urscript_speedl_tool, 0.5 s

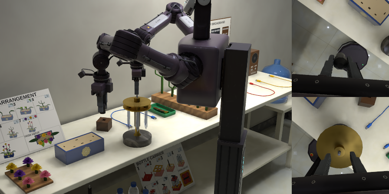R -44 679 1940, 0 100 0, -1 0 100, 46. L -182 635 1586, 0 100 -1, 31 1 95, 31. Base. Camera 967, 0 35 94, 100 0 0

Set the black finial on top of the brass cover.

speedl(in_tool([-0.057, 0.177, -0.018, 0.00, 0.00, 0.00]), a=5) # right
rq_move(148) # right
speedl(in_tool([-0.011, 0.230, -0.006, 0.01, 0.00, 0.37]), a=5) # left
rq_move(207) # left
set_base([0.000, 0.000, 0.000])
